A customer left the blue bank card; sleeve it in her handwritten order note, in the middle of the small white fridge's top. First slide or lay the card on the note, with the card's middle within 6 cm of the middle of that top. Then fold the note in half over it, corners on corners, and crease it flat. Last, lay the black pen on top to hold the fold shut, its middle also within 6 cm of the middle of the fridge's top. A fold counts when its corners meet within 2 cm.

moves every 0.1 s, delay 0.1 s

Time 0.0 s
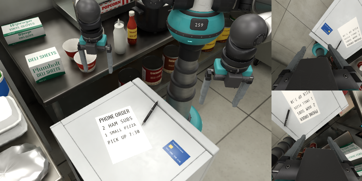C548 R467644402500600499400500510080e448585467 L560628353500600501400500510080e617578388

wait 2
R500502499500500499500
R499505499499501498500
R499509498499501496500e497517501
R500513496499501494500e496524500
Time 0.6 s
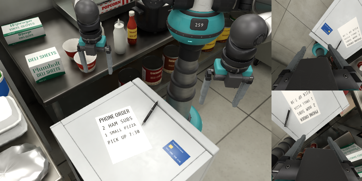C548 R467646402503600498401503511080e447588468 L560628353500600501400500510080e617578388

R503518494499500493500e496529498
R506521491499499493500e497533494
R512523488500498492500e498538488
R518525484500496491500e501539483
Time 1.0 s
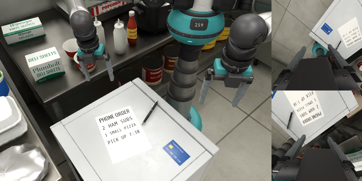C548 R469654399513599497401513510080e446598466 L560628353500600501400500510080e617578388

R524525479500493491500e504537476
R531524476500490492500e508536468
R537521473500487494500e512532461
R543517470499485496500e516527456
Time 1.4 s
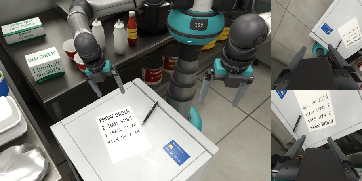C548 R481664389526597501403526498080e448615456 L560628353500600501400500510080e617578388

R546512469499483499500e519520453
R547507470499482501500e522512451
R545502471498481504500e525505452
R542498473497481506500e526498455
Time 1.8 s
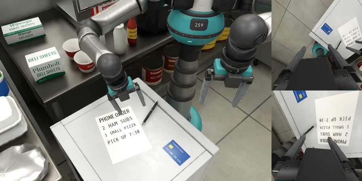C548 R501669376525596507407526473080e456624435 L560628353500600501400500510080e617578388

R539495476497482508500e527493458
R534493479497484509500e526489463
R527492481496486509500e524486469
R522491484496488509500e522485474
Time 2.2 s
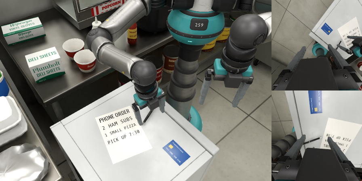C548 R517666366511599507416513448080e469622416 L560628353500600501400500510080e617578388

R517491487496490508500e518486480
R512493491497492507500e514490486
R507495494498495505500e510494491
Re504496496
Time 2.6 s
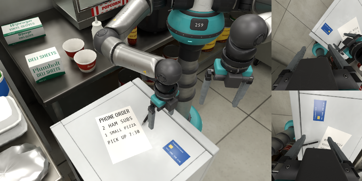C548 R524663362498600503423501436080e477616407 L560628353500600501400500510080e617578388

R501499499
R500500500
hold
hold
R501505499500500500492 L504506504496506503493
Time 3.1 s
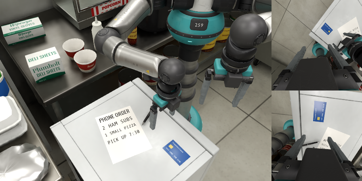C548 R524663361498600503423500436080e478615406 L560628353500600501400500510080e617578388

R502511499500500500483 L508512509492512506485
R504513499 L510514512490514507500
R503513498500500500488 L509513511490514507478
R501513498 L508513511490515507500
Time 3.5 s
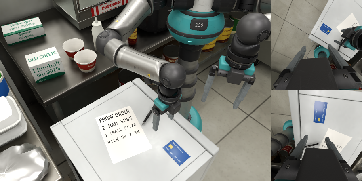C548 R525667360498600503423500436059e479617406 L563633357491599489404494526074e628580390

R503513498500500500491 L509514511491515507481
R503513498 L510513511491514507500
R502513498500500500491 L510514511491514507492
R502513498 L509514511490515507500
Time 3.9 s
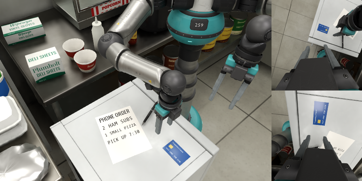C548 R526673360498600503423500436042e481619406 L567639362477595478413490548047e643585395

R503513498500500500491 L509514511490515507492
R503513498 L509514511491514507500
R503513498499500500492 L509514511491514507493
R503515499 L509513511490514507500
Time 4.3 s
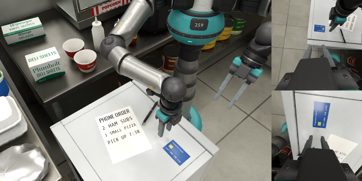C548 R527679359498600503423500436025e482622406 L571645367462588471427490567032e657593403

R502516499 L510513511490514507493
R501514499 L510514510491515506500
R500511500 L509513509491514506500
R500506500e500502501 L505508506494508504500e511499517
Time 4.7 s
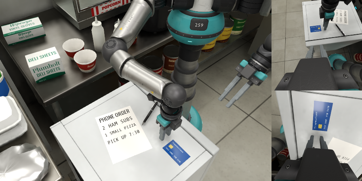C548 R528685358498600503423500436022e483625406 L575651371447579469444495583022e668600415

Re500499500 Le503488505
L499500500e499485499
Le498485498
Le499485499
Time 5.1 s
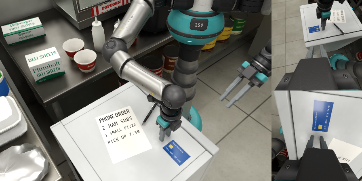C548 R528686358498600502423500436022e483625406 L576652372443576469448496585022e671597419

Le497485498
Le498483499
L500500500e497482499
L500500500500501500500e496482499
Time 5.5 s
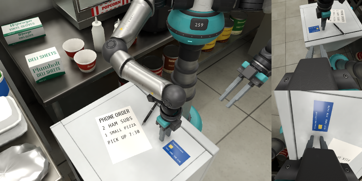C548 R528686358498600502423500436022e483625406 L576652372443576469447496585022e669591419

Le494481498
L500500500500500500492e494481499
R500504500 L503505504497504502500
R500507500 L507510508493510505500
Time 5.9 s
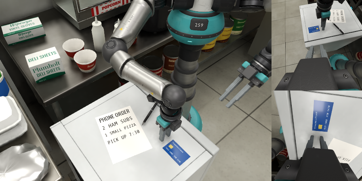C548 R528686358498600502423500436022e483625406 L576653373442575469450497587014e668583419

R501506500 L507509507494509505500
L503504502497504502500
hold
hold
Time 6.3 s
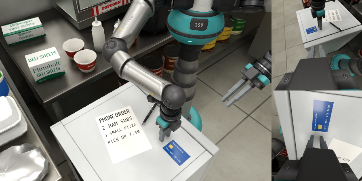C548 R528686358498600502423499436021e484626406 L578655375436570470458500591014e671588423

hold
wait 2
R505505495
R509504489
R514504484 L500500499
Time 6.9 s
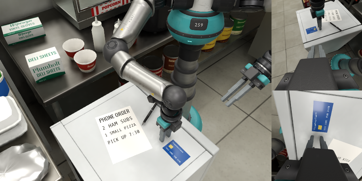C548 R529686357497600503423499436021e484625406 L578655375436571470457500591014e671588423

R516504481
R517504480
R518504480
R518504479
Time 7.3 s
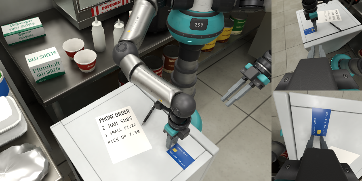C548 R536686349497600502423500436022e496624400 L578655375436571470457500590014e671588423

R515504482
R512504486
R510504488
R506504493
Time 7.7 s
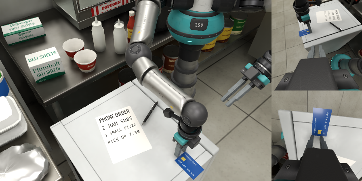C548 R542686342498600502423500436022e506623397 L578655375436571470457500590014e671588423

hold
hold
hold
R499496501500500500513
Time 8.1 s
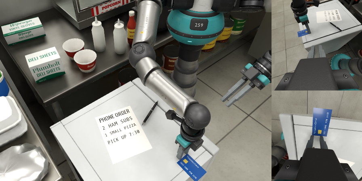C548 R542686341498600502423500436022e507623397 L578655375436571470457500590014e671588423

R500490499500500499526
R507489488496500496500
R516494477492500494530
R520496471490500492500
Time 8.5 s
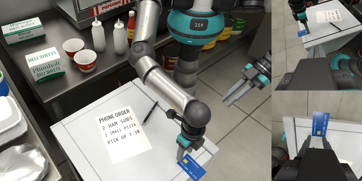C548 R545683337503600496423500436049e508621396 L578655375436571470457500590014e671588423

R521497470490499492523
R519501472491499492500
R517506476492500493500
R510513486495500496500
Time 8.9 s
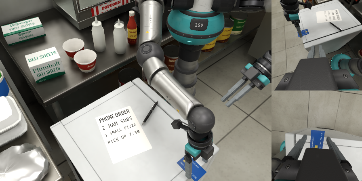C548 R554683325515598484424501435072e515621395 L578655375436571470457500590014e671588423

R503516496
R500511500499500500500
hold
hold
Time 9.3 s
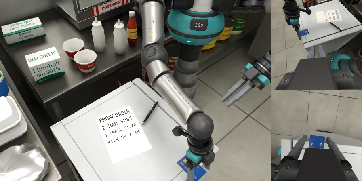C548 R555688324516597482424500435072e517623396 L578655375436571470457500591014e671588423

R500500500500500500477
hold
hold
R500500500
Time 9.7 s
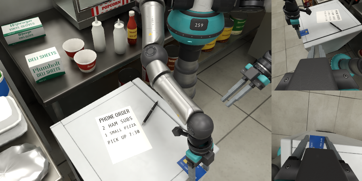C548 R555688324516597482424500435054e517623396 L578655375436571470457500590014e671588423

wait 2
R500499500500500500495
R500495500
R499489501
R494481507e478493500
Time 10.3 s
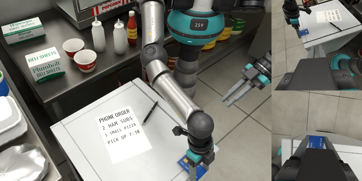C548 R555686324516597482424500435054e516623396 L578655375436571470457500591014e671588423

R489477513
R490485511
R497495504
hold
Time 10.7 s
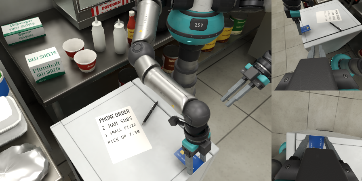C548 R551679328516597482424500435054e506621396 L578655375436571470457500590014e671588423

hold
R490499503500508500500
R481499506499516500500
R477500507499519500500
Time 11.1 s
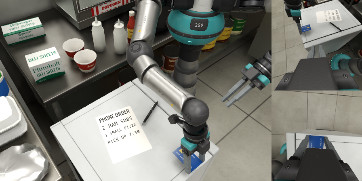C548 R549679328514597480419500442054e505621397 L578655375436571470457500591014e671588423

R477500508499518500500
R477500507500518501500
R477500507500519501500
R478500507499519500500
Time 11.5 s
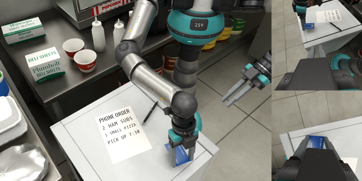C548 R537678332506597475405498470054e493623401 L578655375436571470457500591014e671588423

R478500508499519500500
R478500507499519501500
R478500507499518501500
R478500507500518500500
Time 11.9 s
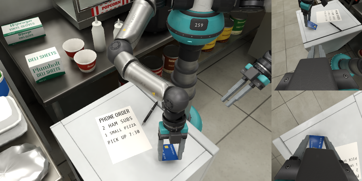C548 R529678334499596473400498494054e488624403 L578655375436571470457500591014e671588423

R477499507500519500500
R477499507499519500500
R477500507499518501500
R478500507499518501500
